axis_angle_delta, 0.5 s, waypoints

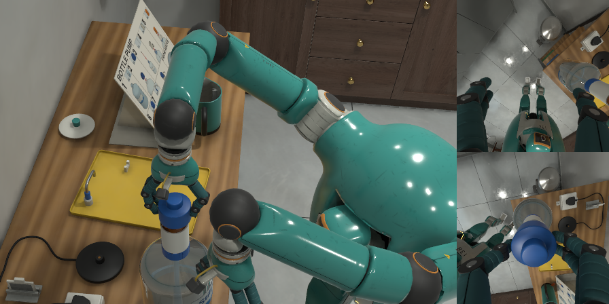R 447 -210 406, 2 1 -100, 64 -76 1, 56, tips 0 -37 145, 12 37 146, -12 37 146. L 506 32 443, 0 0 -100, 0 -100 0, 126, tips 0 75 145, 12 -74 147, -12 -74 147. Base. Camera 872 440 1364, -45 -53 -72, -79 62 4

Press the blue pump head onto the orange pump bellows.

right position: 0.0 0.0 -3.1; rotation: 0.33 -0.94 0.01 0.8; gripper: 4.2; thumb: 0.0 3.9 -1.5; index: 0.0 -3.2 -0.9; middle: 0.0 -3.2 -0.9
left position: 0.0 0.0 0.0
base: 0.0 0.0 0.0
